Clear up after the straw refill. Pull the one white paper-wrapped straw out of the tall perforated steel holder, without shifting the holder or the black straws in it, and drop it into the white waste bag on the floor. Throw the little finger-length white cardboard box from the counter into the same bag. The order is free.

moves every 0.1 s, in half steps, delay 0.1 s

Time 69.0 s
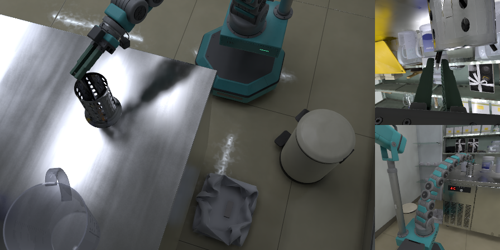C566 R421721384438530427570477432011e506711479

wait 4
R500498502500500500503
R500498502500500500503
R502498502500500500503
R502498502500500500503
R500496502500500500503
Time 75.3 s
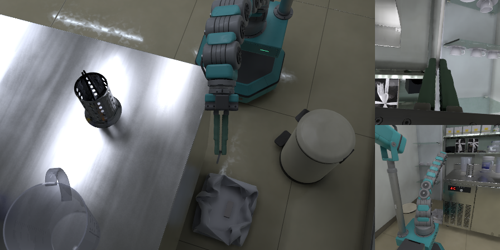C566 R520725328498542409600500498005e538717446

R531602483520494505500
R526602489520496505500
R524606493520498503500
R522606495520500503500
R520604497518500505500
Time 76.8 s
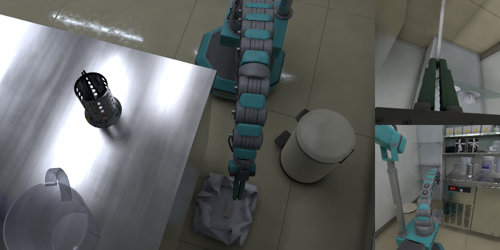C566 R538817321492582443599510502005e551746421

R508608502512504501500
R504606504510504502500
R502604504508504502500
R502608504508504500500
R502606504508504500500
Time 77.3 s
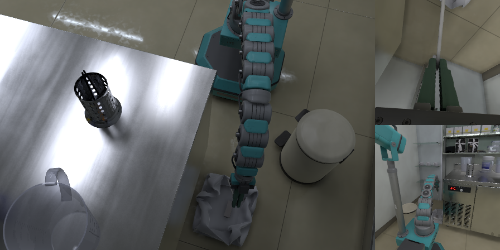C566 R540847322488588453599513499005e554764412

R500604506506506500500
R498608506504506500500
R496606506502504500500
R494606506502504500500
R492606506502506500500
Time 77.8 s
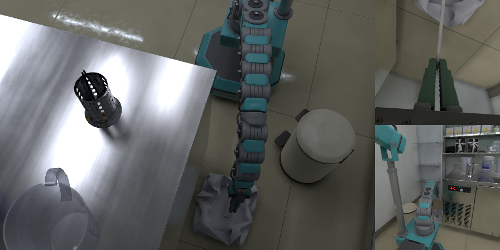C566 R540881323486590459599513495005e554790404

R492604506500506498500
R490604506498506498500
R488602504498506500500
R490604506498506500500
R490596506498506498500
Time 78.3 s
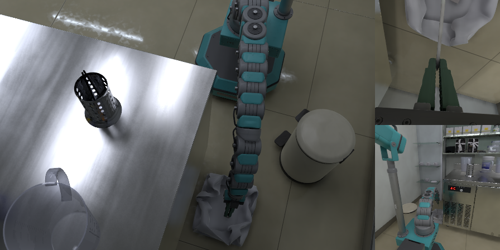C566 R538908324485591461599512490005e553809402

R490586506498504498500e504592502
R492560504e506568504
R496538504498502500500e504546504
R500516500e500526502
hold
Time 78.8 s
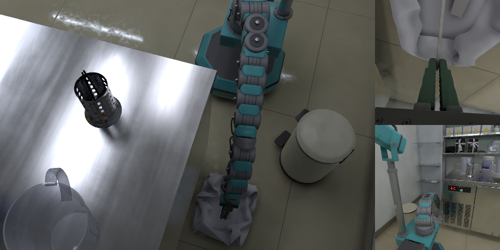C566 R535929325484591461598511486005e554829402

R500498500
hold
hold
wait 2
R496496498
hold
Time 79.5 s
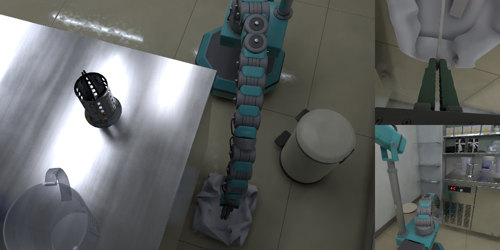C566 R535929325484590460598511486005e553830402

R498498500
hold
hold
R500496500500500500535
hold
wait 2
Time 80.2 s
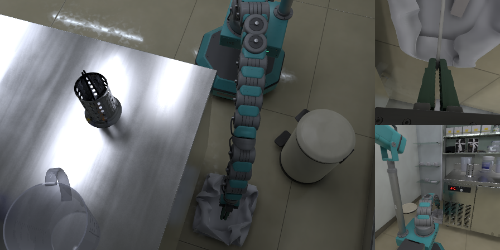C566 R535929325484591461598511486010e553830402

hold
hold
hold
hold
R500486500
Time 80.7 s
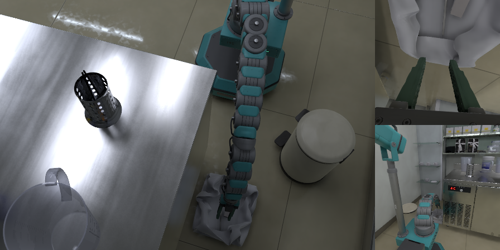C566 R535929325484591461598511486040e553830402

R500464502
R500438502
R500416500
R500404498
R500408500
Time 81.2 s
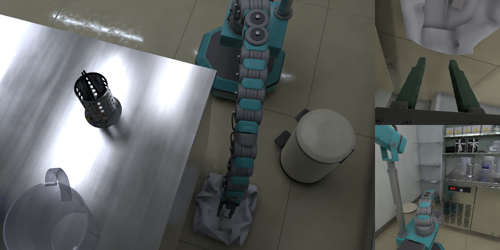C566 R535915325484590460598511486040e553817402

R500424500
R500444498
R500468500
hold
R500498502
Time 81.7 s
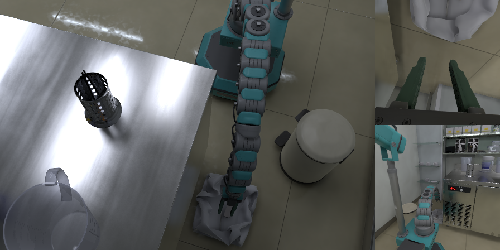C566 R535899325484590460598511486040e553801403

hold
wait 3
R502498502
hold
hold
hold
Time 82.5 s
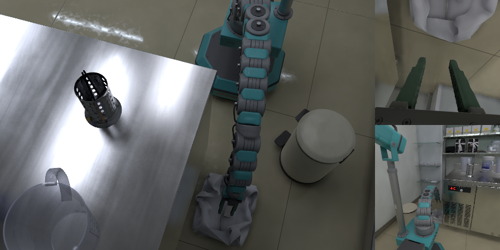C566 R535900325484591460598511486040e553801403

hold
hold
hold
hold
hold
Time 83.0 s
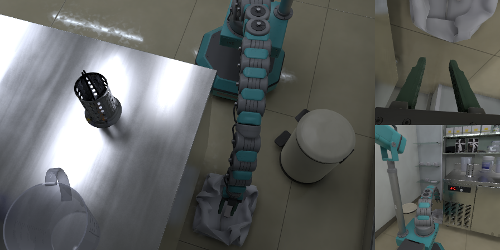C566 R535900325484591461598511486040e553801403

hold
hold
hold
hold
hold
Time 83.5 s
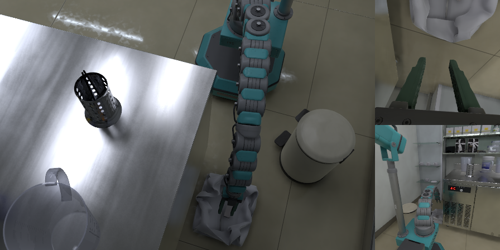C566 R535900325484591461598511486040e553801403

done
